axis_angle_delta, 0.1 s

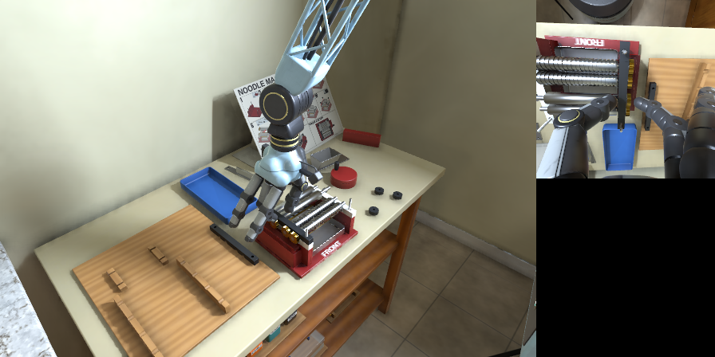R 650 56 133, 2 5 -100, 20 98 5, 28, tips 0 -27 176, 30 119 162, 0 24 178, -30 117 163. Base. Camera 274 586 697, 50 -64 -59, -80 -60 -3

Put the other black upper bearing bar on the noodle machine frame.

position: 2.8 1.9 1.5; rotation: -0.13 0.35 0.93 0.9; thumb: 0.0 0.0 0.0; index: 0.0 0.4 -0.4; middle: 0.0 0.1 0.0; ring: 0.0 0.6 -0.5
base: 0.0 0.0 0.0
